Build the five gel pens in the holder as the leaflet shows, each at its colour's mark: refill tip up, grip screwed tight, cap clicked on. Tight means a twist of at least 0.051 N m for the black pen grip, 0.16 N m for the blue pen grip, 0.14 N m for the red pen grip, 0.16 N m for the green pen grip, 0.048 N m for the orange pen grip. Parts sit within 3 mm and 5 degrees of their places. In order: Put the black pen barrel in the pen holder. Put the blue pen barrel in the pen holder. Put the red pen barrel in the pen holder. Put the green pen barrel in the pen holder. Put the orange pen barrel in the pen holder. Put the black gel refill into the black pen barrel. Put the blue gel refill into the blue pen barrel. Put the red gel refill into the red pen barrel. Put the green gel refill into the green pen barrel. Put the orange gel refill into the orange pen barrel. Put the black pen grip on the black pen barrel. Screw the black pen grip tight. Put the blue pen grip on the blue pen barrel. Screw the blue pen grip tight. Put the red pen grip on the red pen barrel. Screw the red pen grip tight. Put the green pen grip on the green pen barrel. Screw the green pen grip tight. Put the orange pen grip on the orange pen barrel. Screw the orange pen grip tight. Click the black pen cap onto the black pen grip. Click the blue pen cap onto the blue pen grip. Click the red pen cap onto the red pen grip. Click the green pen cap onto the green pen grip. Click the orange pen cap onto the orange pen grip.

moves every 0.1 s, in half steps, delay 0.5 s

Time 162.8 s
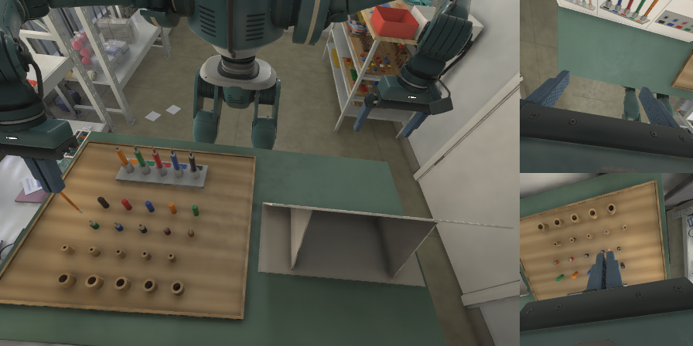C554 R419599317498595470400500505003e381553395 L583598357500600500400500506110e613533425

R502502599
R502508580
R504514556
R503512532
R501506513
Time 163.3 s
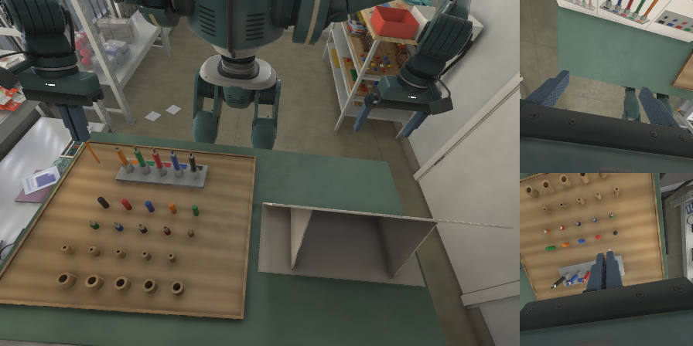C554 R419598343498595470400500505003e367553413 L583598357500600500400500506110e613533425

hold
hold
R500502500
R499506497
R499510497
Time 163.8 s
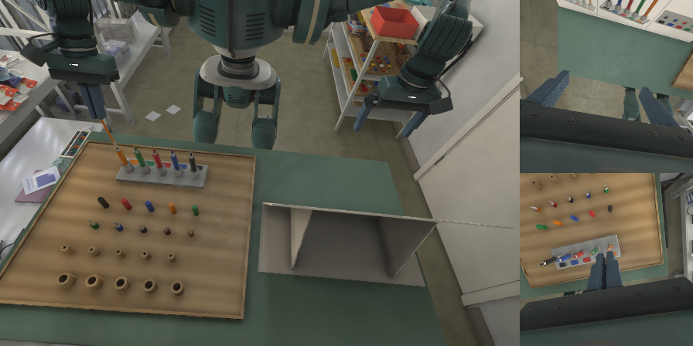C554 R419600356499596471400500504003e362555420 L583598357500600500400500506110e613533425

R499510497
R500510500
R500510500
R500510500
R500510500
R500510500
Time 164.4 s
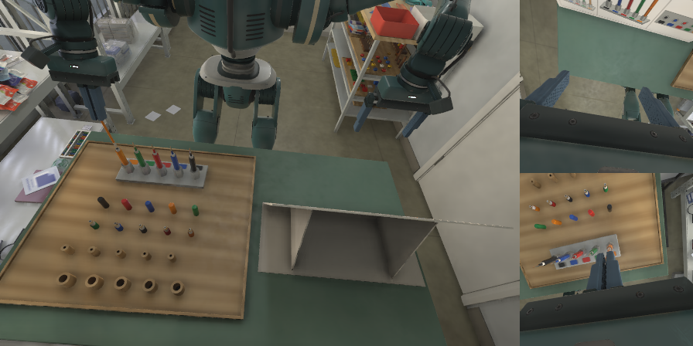C554 R419601356499596471400500504003e362556420 L583598357500600500400500506110e613533425

hold
R500502500
hold
hold
R500512500
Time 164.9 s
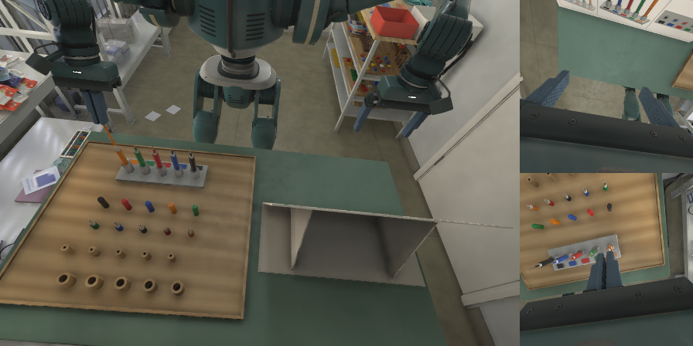C554 R419604356499596471400500504003e362557420 L583598357500600500400500506110e613533425

R500528500e500502500
R500546500
R500558500
R500564500
R500562500
R502550501
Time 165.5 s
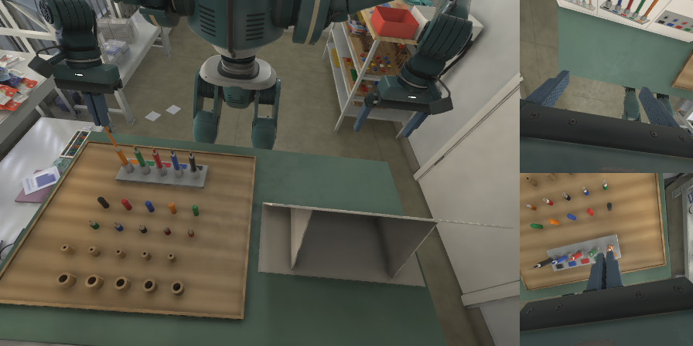C554 R419607356499596471400500505003e362557420 L583598357500600500400500506110e613533425

R502534501500500500514
R499518502
hold
hold
R500496500
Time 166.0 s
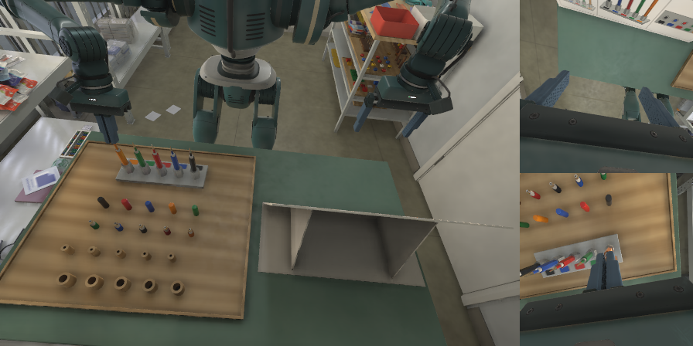C554 R419624356499596471400500505003e362562419 L583598357500600500400500506110e613533425

R501482498
R502466496500500500515
R507452488503500499500
R515446471506500501500e518472469
R526466446513500499500e538472438
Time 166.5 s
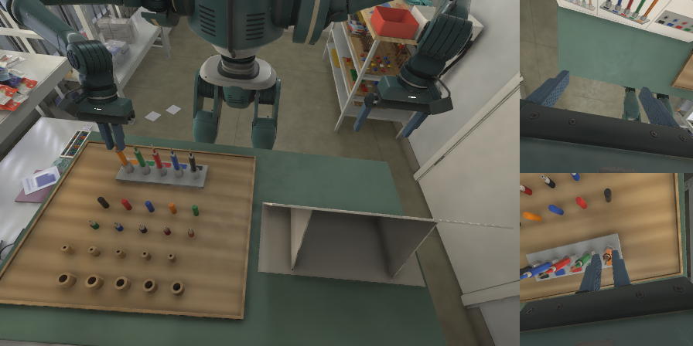C554 R419626356499596471400500505017e362563419 L583598357500600500400500506110e613533425

R538492423520500498500
R542506414524500500500
R543510412524500500500
R544518414522500499500
R541532415520500500500
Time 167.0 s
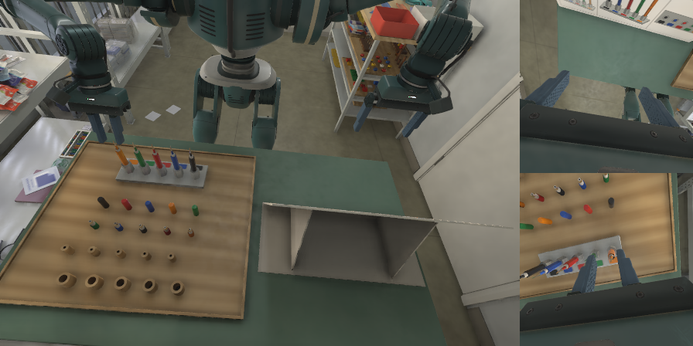C554 R422615351499597474400500505032e366558412 L583598357500600500400500506110e613533425

R534556427511500500500
R528574440
R520584450
R516582459
R511564470
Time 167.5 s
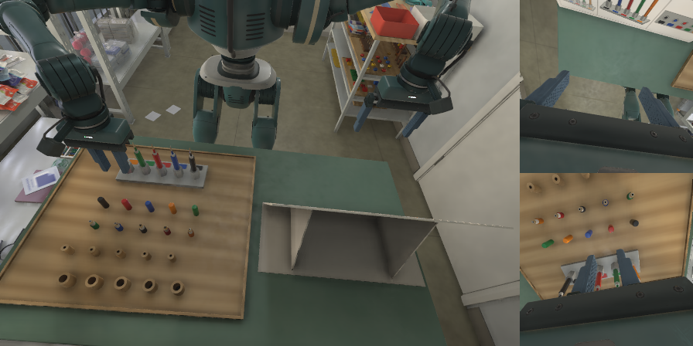C554 R434618327500600497400500505032e391559387 L583598357500600500400500506110e613533425

R506540481
R501520492
hold
R498502499500500500500
hold
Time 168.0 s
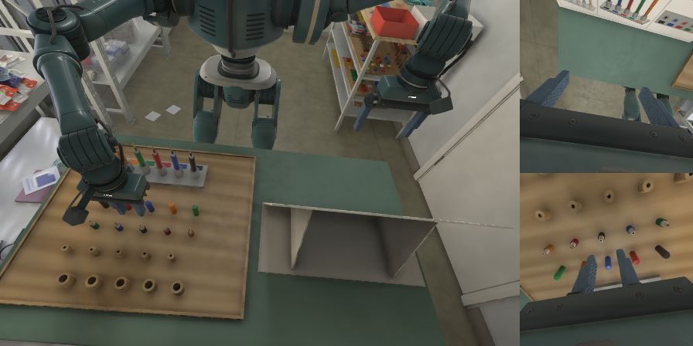C554 R441637313500600501400500505032e408571379 L583598357500600500400500506110e613533425

hold
R500510500
R500522500
R500534500
R500538500
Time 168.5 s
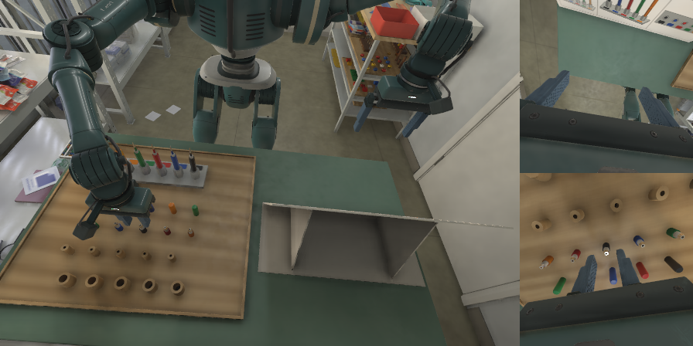C554 R441641311500600500400500505032e410573378 L583598357500600500400500506110e613533425

R502536501
R500528500
R500516500
hold
hold
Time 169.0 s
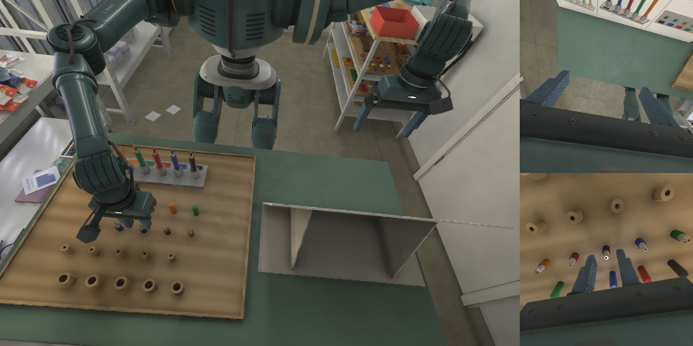C554 R441647311500600500400500505032e411576378 L583598357500600500400500506110e613533425

R500500500500500500468
hold
hold
hold
hold
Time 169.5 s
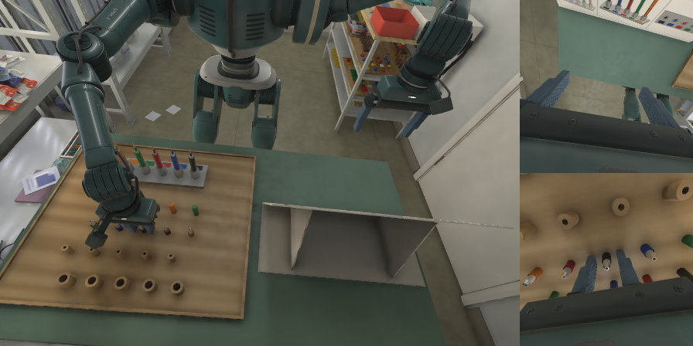C554 R442652311500600500400500505032e412578378 L583598357500600500400500506110e613533425

hold
R500496500
R500484500
R498468499
R500446500
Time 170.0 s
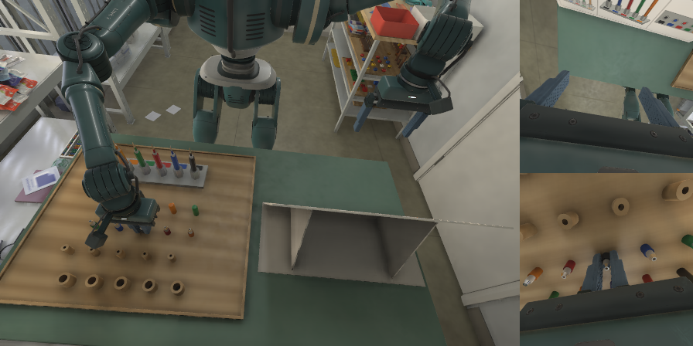C554 R441652311500600500400500505013e412578378 L583598357500600500400500506110e613533425

R500426500
R502410501
R503404503
R509406515
R519414530e478448510
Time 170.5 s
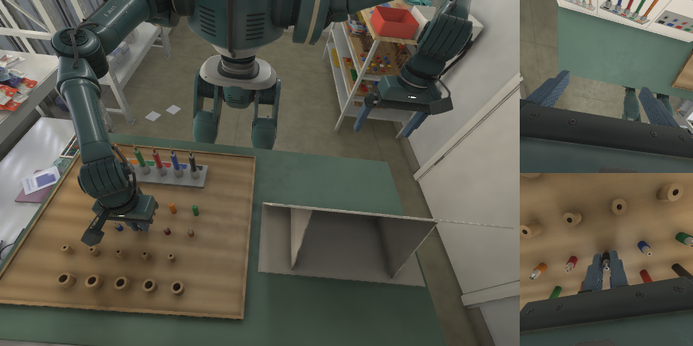C554 R441645311500600500400500505013e410575378 L583598357500600500400500506110e613533425

R531438553e469456515
R543462571
R550482581
R553496584
R555504585
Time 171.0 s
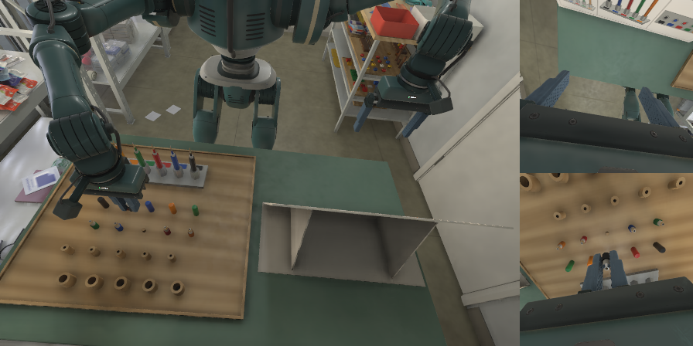C554 R444618316500600500400500505013e405561380 L583598357500600500400500506110e613533425

R555506585
R549506578
R546504570
R536504553e504488500
R522502534500500500500e505494498
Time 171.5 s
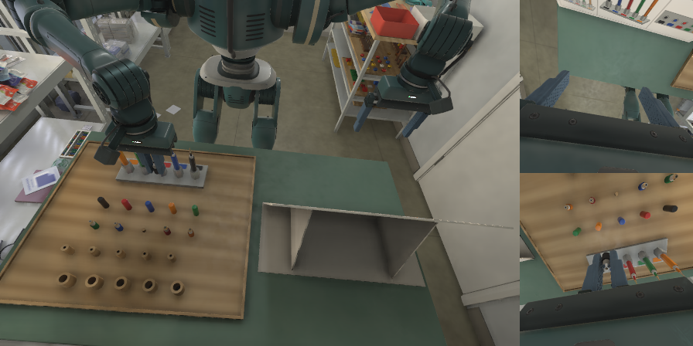C554 R458615339499600500400499504013e398556384 L583598357500600500400500506110e613533425

R510500517
hold
hold
hold
R501510498501484498500
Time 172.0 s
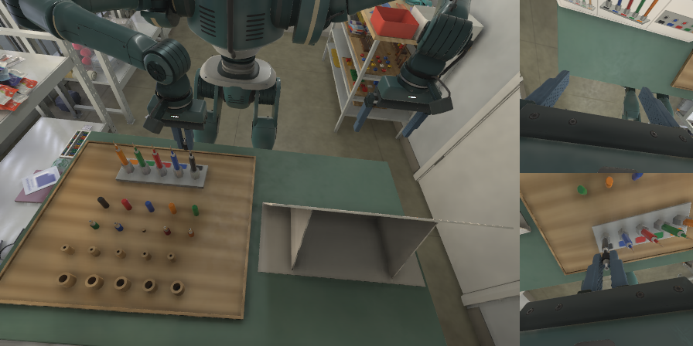C554 R467616354499600500400499505013e398554384 L583598357500600500400500506110e613533425

R498518499501468498500
R498522499501462498500
R500524500500462500500
R500524500500464500500
R500524500500464500500
R500520500500464500500
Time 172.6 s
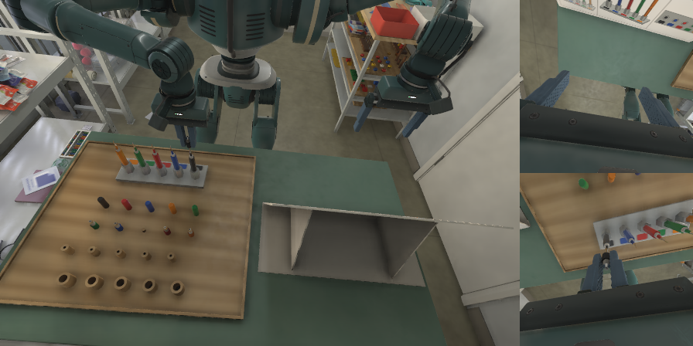C554 R467617354500600500400500496013e398556384 L583598357500600500400500506110e613533425

R500516500500462500500
R500514500500462500500e503500499
R500512500500474500500
R500506500500522500500
R500504500500576500500
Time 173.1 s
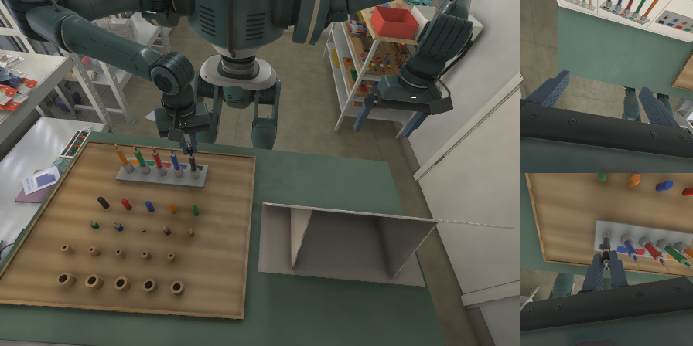C554 R467623354500600501408501462013e398560383 L583598357500600500400500506110e613533425

R500504500500600500500
R500504500500604500500
R500504500500606500500
R500504500500606500500e503494499
R500504500499606502500
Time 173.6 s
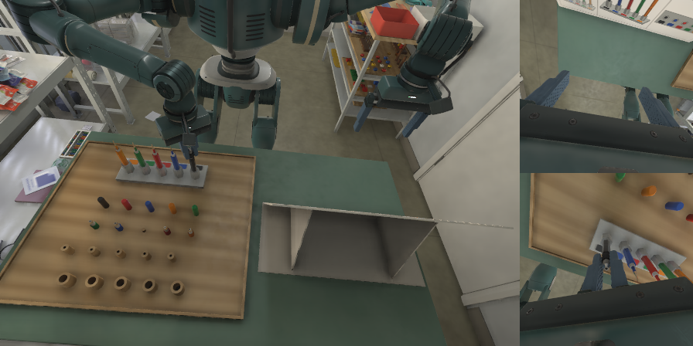C554 R467626354500600501410500457013e398560383 L583598357500600500400500506110e613533425

R500504500499606502500
R500504500500606500500
R501504498500606500500e499492502
R501504498500606500500
R500504500499606502500
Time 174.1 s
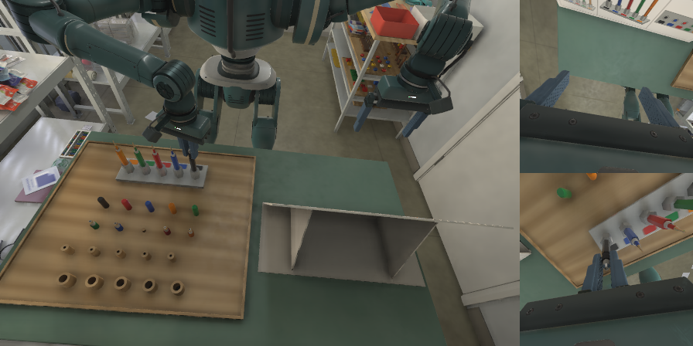C554 R467626354500600501414500551013e398559383 L583598357500600500400500506110e613532425

R500504500499606502500
R500504500500604500500
R500504500500606500500
R500504500499606502500e503492499
R500504500499606502500
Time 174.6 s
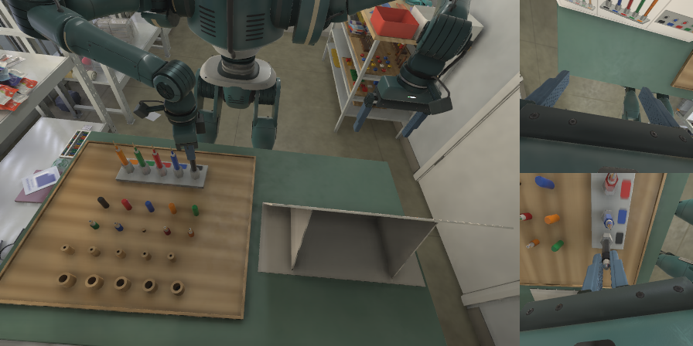C554 R467626354500600501496499600013e399558383 L583598357500600500400500506110e613533425

R500504500499604502500
R500504500500606500500
R500504500500606500500e504492500
R500504500500606500500
R500504500499606502500
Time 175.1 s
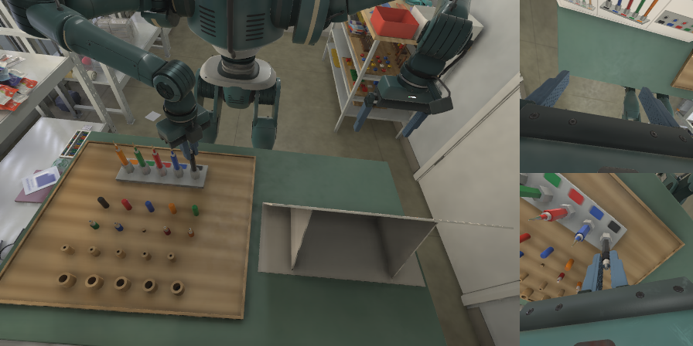C554 R467626354500600501581499559013e399556383 L583598357500600500400500506110e613533425

R500504500502606501500
R500504500500604500500e504488500
R500504500500604500500
R500504500500606500500
R500504500502606501500
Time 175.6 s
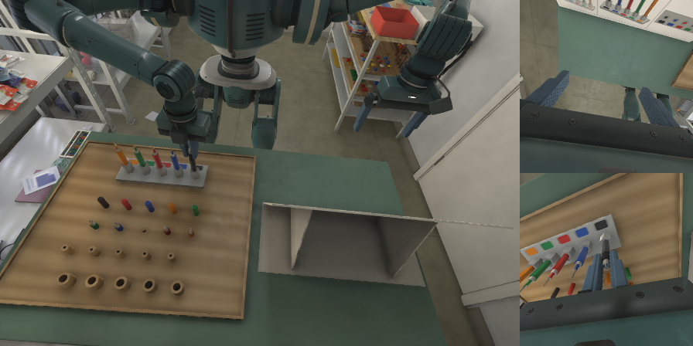C554 R467626354500600500593500464013e399554383 L583598357500600500400500506110e613533425

R500504500500598500500
R500504500500562500500
hold
hold
hold
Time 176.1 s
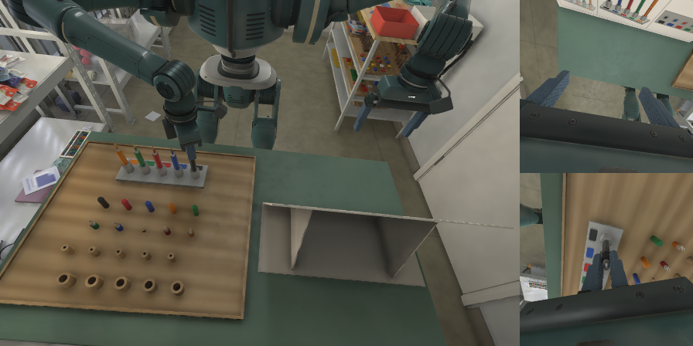C554 R467626354500600500522500402013e400552383 L583598357500600500400500506110e613533425

hold
R500500500
hold
hold
hold
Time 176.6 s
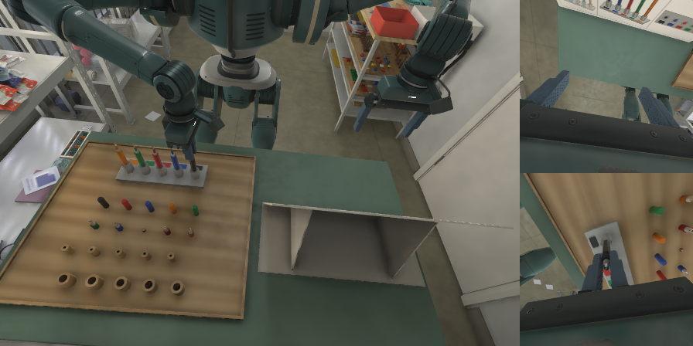C554 R467626354500600501486501401013e400551383 L583598357500600500400500506110e613533425

R500500500500500500515
R500500500500500500508
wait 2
R500502500500484500500
R500502500500440500500
R500502500500404500500
R500502500501392498500
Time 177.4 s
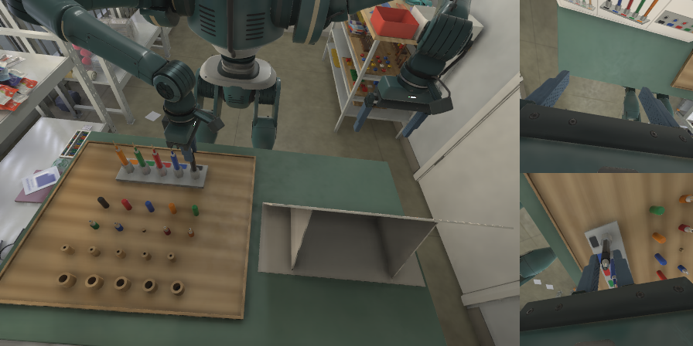C554 R467626354500600501486501401021e400551383 L583598357500600500400500506110e613533425

R500502500501392498500
R500500500500390500500
R500500500500390500500
R500500500501390498500e500502500
R500500500501390498500
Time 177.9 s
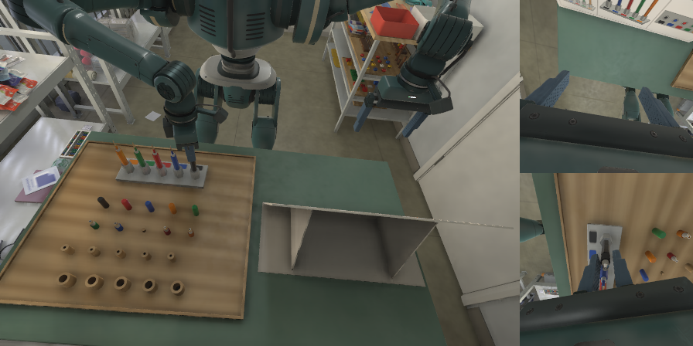C554 R467627354500600501545501411021e400554383 L583598357500600500400500506110e613533425

R500500500498392499500
R500500500499390497500
R500500500501390498500
R500502500500392500500
R500500500500390500500
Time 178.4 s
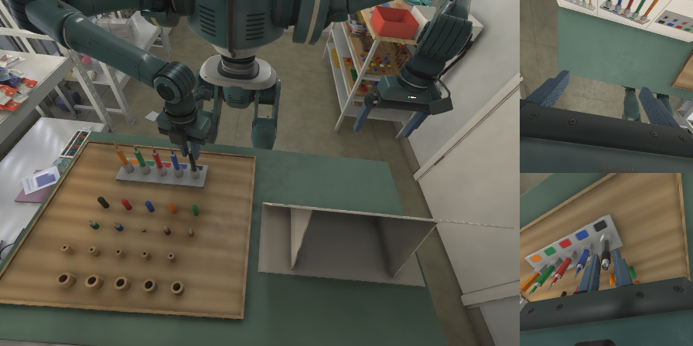C554 R467627354500600501600500494021e399556383 L583598357500600500400500506110e613533425

R500500500500390500500e500498500
R500500500501390498500
R502500501501390498500
R500500500500390500500
R500500500500390500500
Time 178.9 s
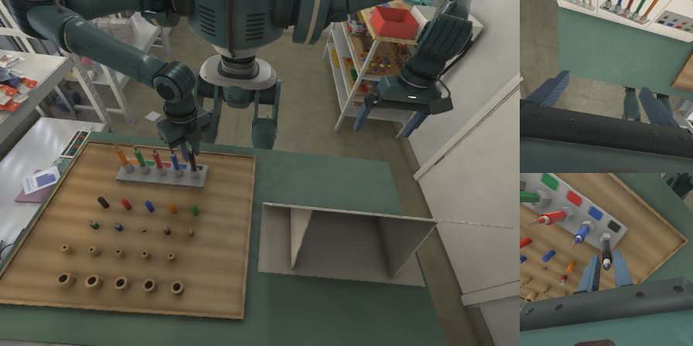C554 R467627354500600501546499589021e399558383 L583598357500600500400500506110e613533425

R500500500501392498500
R498500499501390498500
R498500499500392500500e500500500
R500500500500392500500
R502500501501388498500
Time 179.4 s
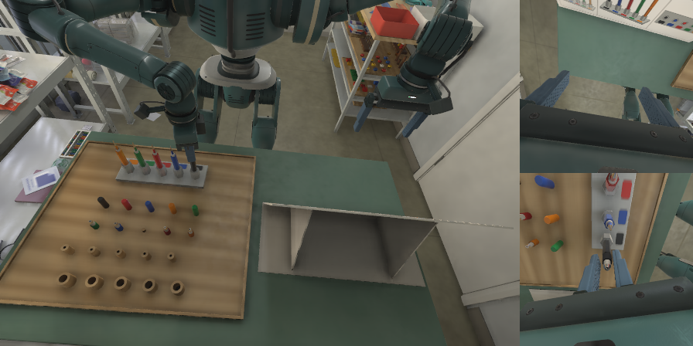C554 R467627354500600501455499590021e398559383 L583598357500600500400500506110e613533425

R500502500501390498500
R500500500500390500500
R500500500500410500500
R500498500500450500500
R498498499500486500500
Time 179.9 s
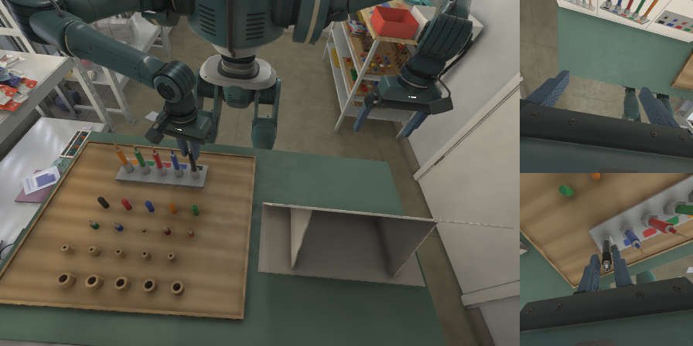C554 R467627354500600501400500507021e398561383 L583598357500600500400500506110e613533425

hold
hold
R500500500500500500479
hold
hold
